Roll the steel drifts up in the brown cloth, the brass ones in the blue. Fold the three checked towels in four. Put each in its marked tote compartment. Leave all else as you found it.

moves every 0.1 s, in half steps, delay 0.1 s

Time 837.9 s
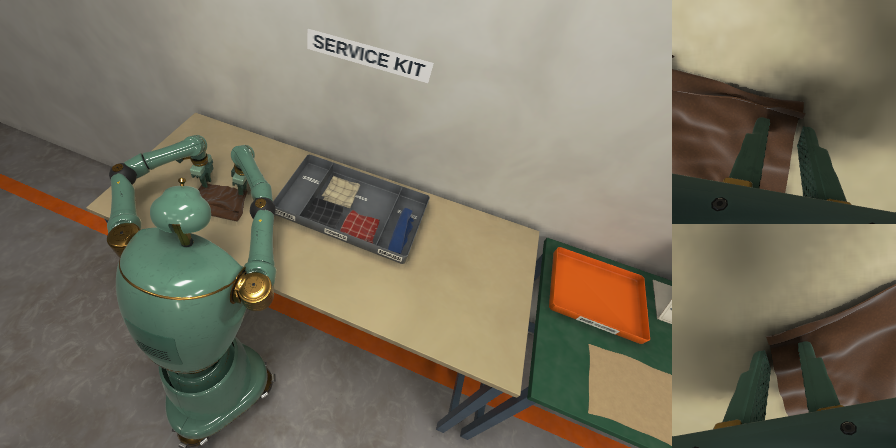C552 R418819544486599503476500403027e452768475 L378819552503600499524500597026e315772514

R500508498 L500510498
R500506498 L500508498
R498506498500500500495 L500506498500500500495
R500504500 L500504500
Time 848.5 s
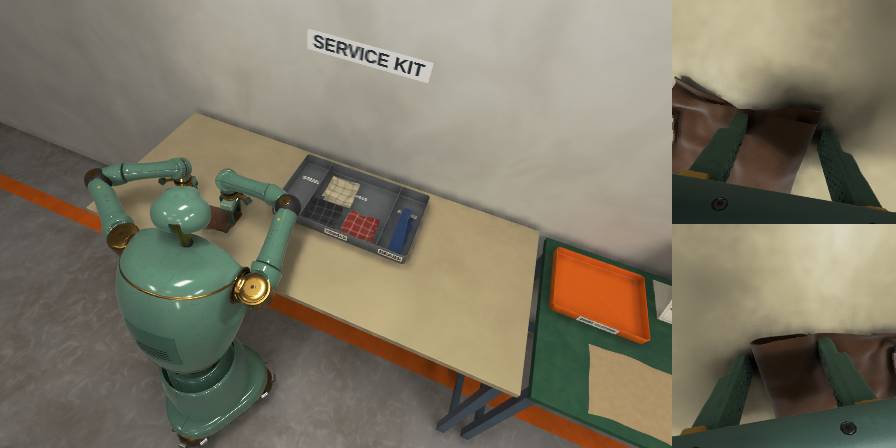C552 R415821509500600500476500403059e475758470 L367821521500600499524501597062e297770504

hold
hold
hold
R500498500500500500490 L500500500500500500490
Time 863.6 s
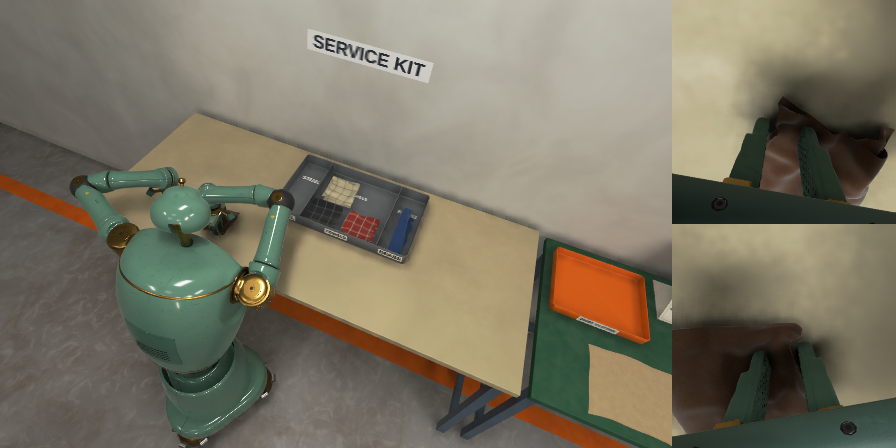C552 R401821490498600501476500403026e470751470 L361821505506600496524503597026e287772496

R501502496500500500495 L499506496500500500497
hold
R499502496498500500495 L499506494498500500494
hold
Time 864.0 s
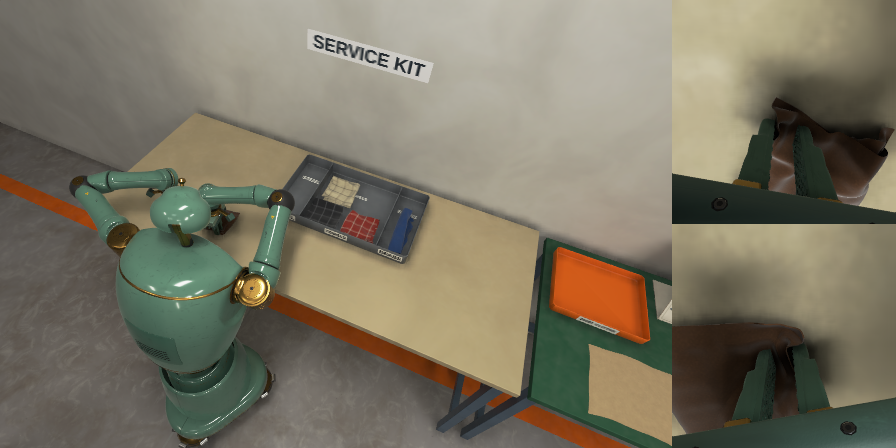C552 R401821489498600501476501403018e470751470 L361821505506600498524501597018e287772496

R499502496500500500497 L499506494498500500497
R499504496 L499506494
R499502496498500500497 L499504494498500500497
R499502496 L499506494
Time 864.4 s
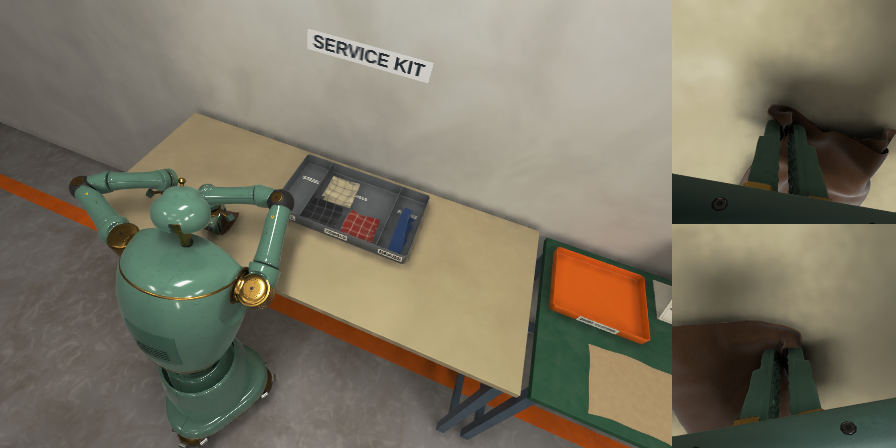C552 R401821489498600501476501403009e469751470 L361821505506600498524501597009e286772495

R499504496500500500495 L499506494498500500495
hold
R499502496 L499506494
hold
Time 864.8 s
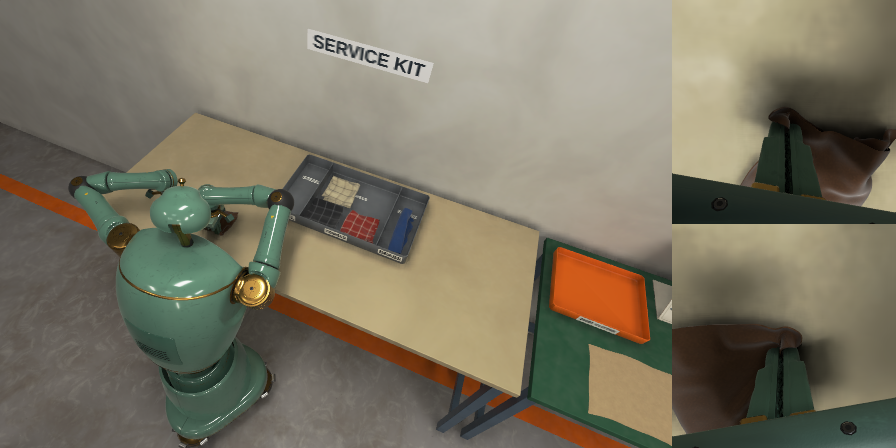C552 R401821488499600501476501403003e469751470 L361821504506600498524500597002e286772495

L499504496
hold
hold
R502492502500500502500 L500494500
R503480505 L502482502496500501500
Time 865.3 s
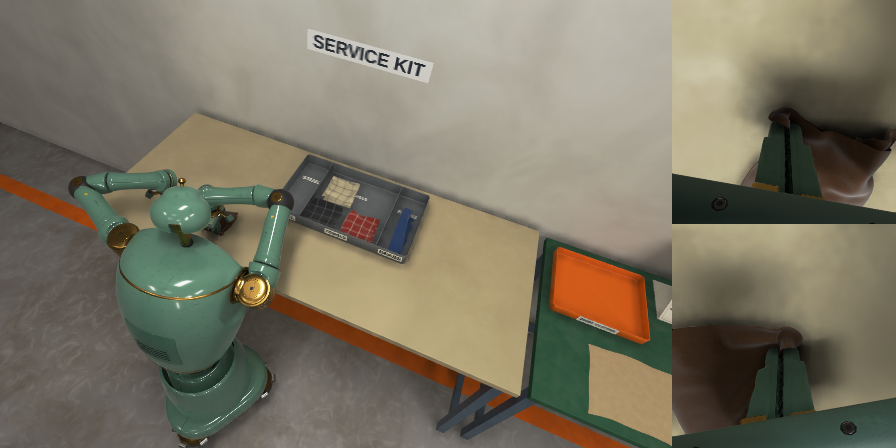C552 R400821488499600501476500403003e469751470 L361821504506600497524501597002e286772495

R503474507500500502500 L503472507
R503472507500500502500 L503470507498500500500
R506468515500500502500 L504470513498500500500
R507462521499500504500 L507466519
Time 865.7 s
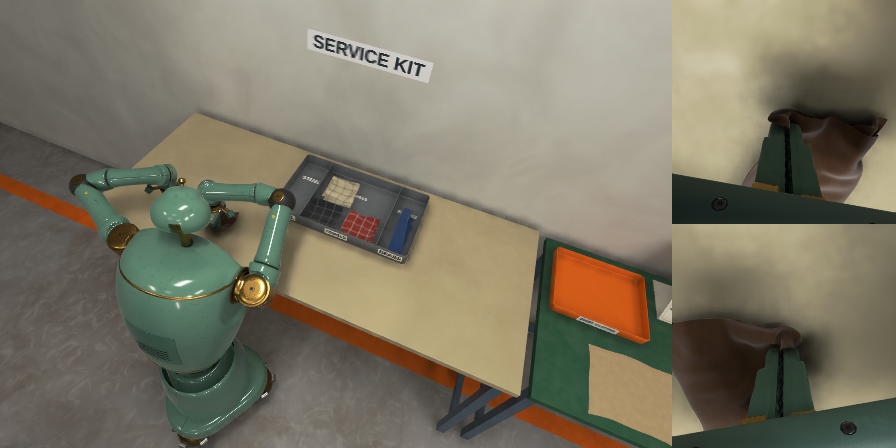C552 R401815490497600501476500403003e471749469 L362816505506600495524503597002e287770496

R508462526499500504500 L509464522498500502500
R508462526499500504500 L509464522
R508462526 L509466522
R508462526500500502500 L508466524498500500500
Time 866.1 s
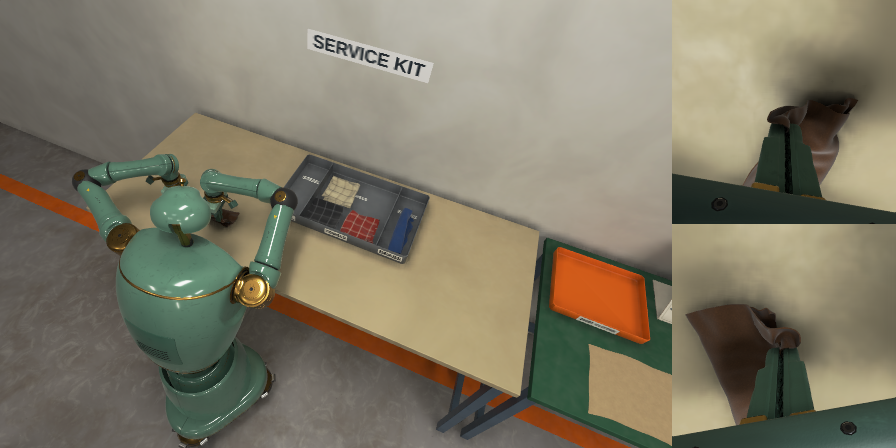C552 R403807495494600500476499403003e472747468 L363808510506600494524505597002e290766498

R509468532499500504500 L509470530
R512472538499500504500 L511476534
R514476541499500504500 L512480536
R512476540 L512478538500498502500
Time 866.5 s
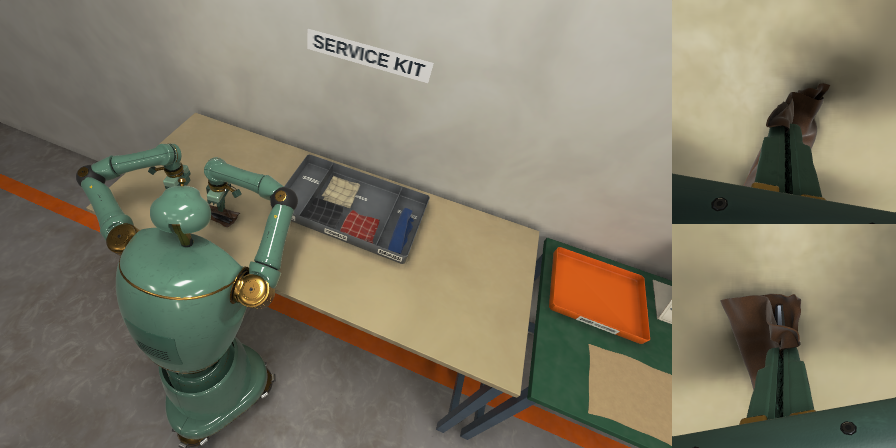C552 R406800503491600499476497403003e472746467 L366802517506600493524506597002e294763501

R512476542500500502500 L512478536498500502500
R512478542499500504500 L512480536
R512490542501500504500 L510490538
R512500542 L510500538
